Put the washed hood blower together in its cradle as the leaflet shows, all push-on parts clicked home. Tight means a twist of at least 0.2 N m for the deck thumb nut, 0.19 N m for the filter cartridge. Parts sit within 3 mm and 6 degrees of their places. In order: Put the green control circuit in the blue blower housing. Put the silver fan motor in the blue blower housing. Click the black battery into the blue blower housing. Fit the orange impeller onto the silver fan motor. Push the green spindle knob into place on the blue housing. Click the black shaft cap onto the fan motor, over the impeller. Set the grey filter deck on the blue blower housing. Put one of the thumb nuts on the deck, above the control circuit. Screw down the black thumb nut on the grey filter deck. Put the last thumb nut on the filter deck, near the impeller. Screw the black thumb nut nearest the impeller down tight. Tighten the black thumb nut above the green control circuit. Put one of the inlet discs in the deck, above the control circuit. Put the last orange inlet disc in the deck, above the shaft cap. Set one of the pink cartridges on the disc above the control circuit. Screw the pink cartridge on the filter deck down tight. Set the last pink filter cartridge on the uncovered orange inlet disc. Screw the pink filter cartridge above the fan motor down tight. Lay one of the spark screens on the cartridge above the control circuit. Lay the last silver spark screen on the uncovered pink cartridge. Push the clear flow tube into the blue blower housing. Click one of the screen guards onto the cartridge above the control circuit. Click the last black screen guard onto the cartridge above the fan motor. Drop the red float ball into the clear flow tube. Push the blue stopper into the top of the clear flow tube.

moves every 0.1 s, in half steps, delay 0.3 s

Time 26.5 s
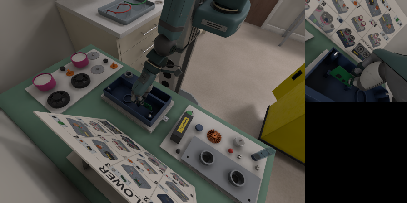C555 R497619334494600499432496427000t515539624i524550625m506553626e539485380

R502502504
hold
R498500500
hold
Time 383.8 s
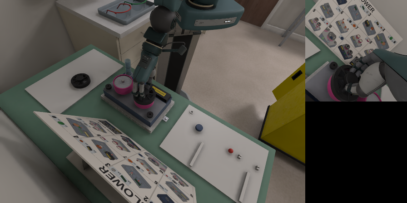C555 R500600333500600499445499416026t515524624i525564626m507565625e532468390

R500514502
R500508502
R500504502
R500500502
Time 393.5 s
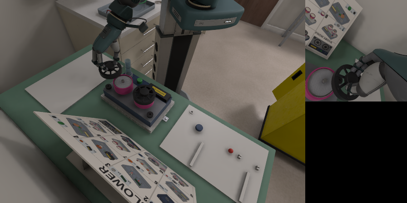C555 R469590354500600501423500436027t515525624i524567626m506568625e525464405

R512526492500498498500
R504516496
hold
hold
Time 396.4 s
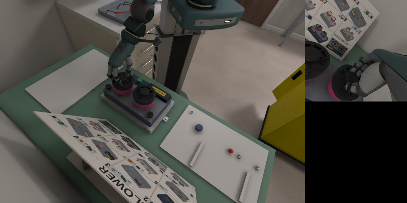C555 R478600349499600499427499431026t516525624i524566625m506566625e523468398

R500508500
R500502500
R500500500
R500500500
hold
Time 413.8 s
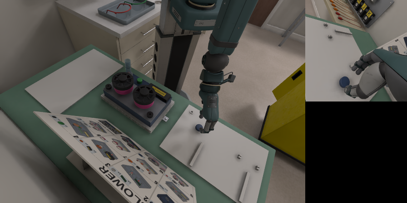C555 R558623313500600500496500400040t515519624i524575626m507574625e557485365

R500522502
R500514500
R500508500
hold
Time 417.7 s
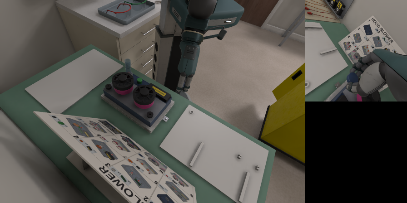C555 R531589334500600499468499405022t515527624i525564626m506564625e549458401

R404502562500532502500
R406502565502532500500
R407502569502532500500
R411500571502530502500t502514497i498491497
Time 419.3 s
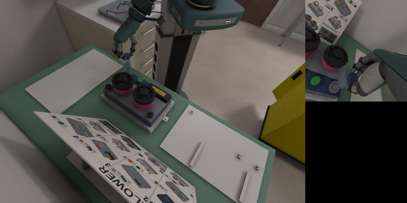C555 R481592373500600500418500442022t514527624i524563626m506564625e531459413

R500502498498504498500
R500506498498504498500
R500510500
R500512500
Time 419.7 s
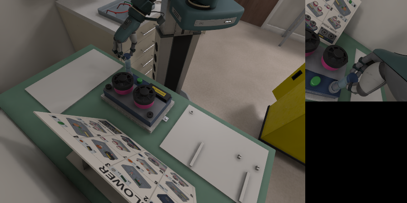C555 R481592373501600499418500443022t514527624i524563626m506564625e531459413

R502510500i498491497m501495499
R500508500
R500508500
hold
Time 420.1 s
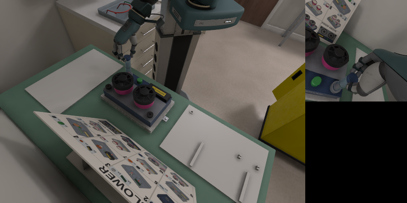C555 R481594373501600499417500444022t514527624i524563626m506564625e529460411

hold
hold
Rt503521494i498489496m499492497
Rt505532488i497483494m499487494
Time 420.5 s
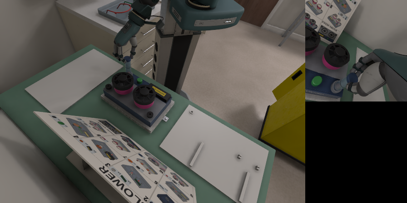C555 R481595373501600499417500444022t514527624i524563625m507564625e528460411

R500502500t505535485i497481493m499485493
R500506500t505536484i497479492m499484492
R500508500m499484493
R500508500t505535485
R500512500
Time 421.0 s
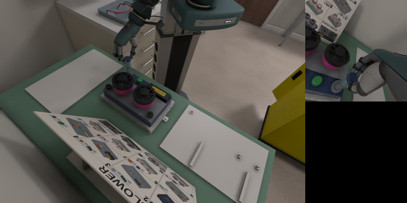C555 R481596373501600499417500444020t515528624i524563626m507564625e528460410

R500514500
R500516500
Rt504535485i495481493m498483493
hold
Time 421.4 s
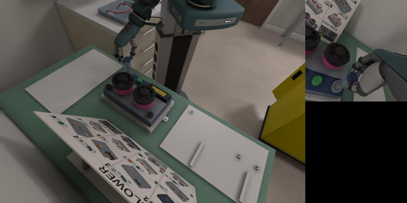C555 R481596373501600499417500444020t515528624i526562625m507563625e527461410

R500508500
R500504500
R500500500
R500498500
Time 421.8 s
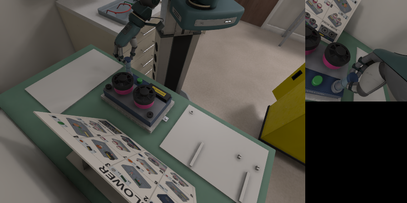C555 R481596373501600499417500444020t514528624i525562625m505563625e527461410

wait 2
Rt503526491i497487495m501488495
Rt501508498i499496499m500496499
Rt500499500i500501500m500501500
Rt500497500i500503500m499503500
Rt500496500i500506500m499505500
Rt501492500i500511500m500510500
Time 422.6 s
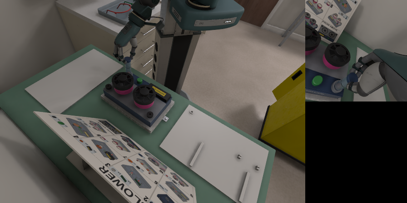C555 R481596373501600499417500444021t514527624i525563626m505563626e527461410

Rt501494500i499508500m501507500
Rt501497500m502504500
Rt501501500i499500500
hold
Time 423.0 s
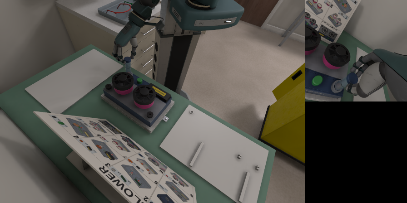C555 R481596373501600499417500444035t514521624i525571626m504571626e527461410

Rt500501500
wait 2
R500482500t500493500i500507500m500507500
R500460500t500486500i500514500m500514500
R502436500
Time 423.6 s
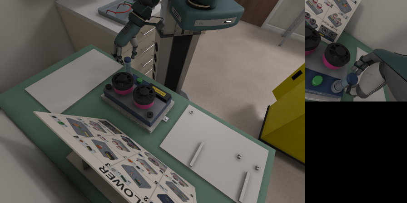C555 R481596373501600499417500444037t515521624i524573626m506573626e527461410

R502418500500498500500
R500414500502498502500
R500420500502496500500
R500438500
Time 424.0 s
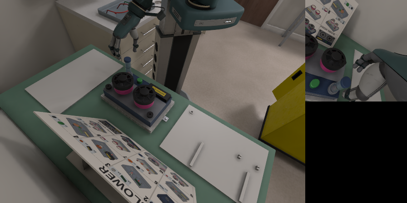C555 R481583372501600499417500444063t515508624i524586626m506586626e539455418

R498458500502498500500
R498478500
hold
hold
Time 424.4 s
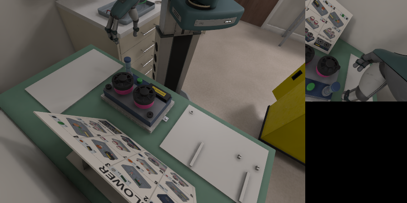C555 R481570373500600500418500442065t515507624i524587626m506587626e549452426

hold
hold
hold
hold
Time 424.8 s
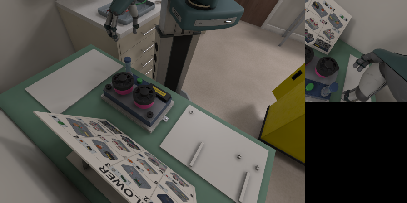C555 R481568373500600500418500442065t515507624i524587626m506587626e552452427

hold
hold
hold
hold
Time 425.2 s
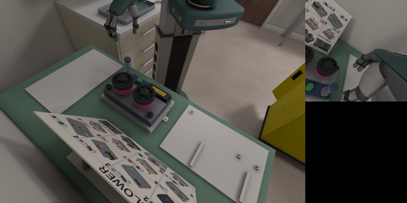C555 R481569373500600500418500442065t515507624i524587626m506587626e552452427

hold
hold
hold
hold
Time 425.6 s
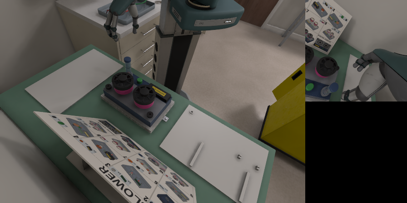C555 R481569373500600500418500442065t515507624i524587626m506587626e552452427

done
